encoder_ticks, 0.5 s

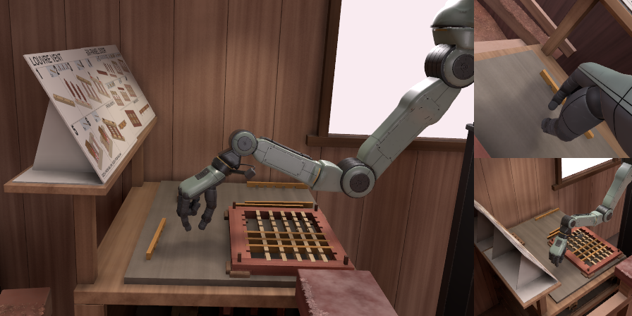R joints -2 31 82 8 -74 -17, 775 68 81, 6 -3 -100, 95 31 4, 9, tips 20 36 149, 21 75 150, 8 53 90, -13 48 80. Torso joints 602. Base. Camera 764 1267 592, -8 -96 -26, -100 7 5
2027,2402,2977,2144,1205,1858,9,20,36,149,21,75,150,8,53,90,-13,48,80,602,0,0,2048

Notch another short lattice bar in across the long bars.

2007,2526,2749,1995,1312,2115,8,19,36,148,21,75,150,8,53,90,-13,48,80,602,0,0,2048
